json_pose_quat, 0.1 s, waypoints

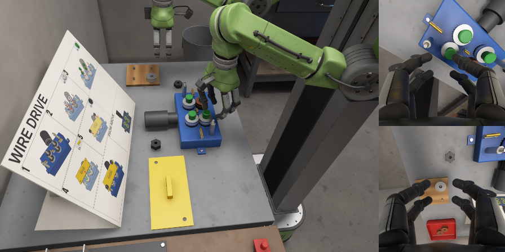R 454 -144 140, 0 1 -100, 7 100 1, 38, tips 18 -27 146, 18 27 147, -18 27 146, -18 -27 146. L 320 108 103, 0 0 -100, 57 -82 0, 33, tips 18 24 146, 18 -25 147, -18 -24 147, -18 24 147. Base. Camera 498 650 635, -13 -66 -74, -99 13 6
{"right": {"position": [0.454, -0.144, 0.140], "rotation": [0.001, 0.037, 0.999, 0.003], "gripper": 0.038, "thumb": [0.018, -0.027, 0.146], "index": [0.018, 0.027, 0.147], "middle": [-0.018, 0.027, 0.146], "ring": [-0.018, -0.027, 0.146]}, "left": {"position": [0.320, 0.108, 0.103], "rotation": [0.001, -0.954, -0.299, -0.002], "gripper": 0.033, "thumb": [0.018, 0.024, 0.146], "index": [0.018, -0.025, 0.147], "middle": [-0.018, -0.024, 0.147], "ring": [-0.018, 0.024, 0.147]}, "base": [0.000, 0.000, 0.000]}

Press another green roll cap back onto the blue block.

{"right": {"position": [0.454, -0.143, 0.140], "gripper": 0.039, "ring": [-0.018, -0.028, 0.146]}, "left": {"position": [0.316, 0.114, 0.093], "rotation": [0.000, -0.954, -0.299, 0.000], "thumb": [0.018, 0.025, 0.147], "index": [0.018, -0.026, 0.147], "middle": [-0.018, -0.024, 0.146]}}
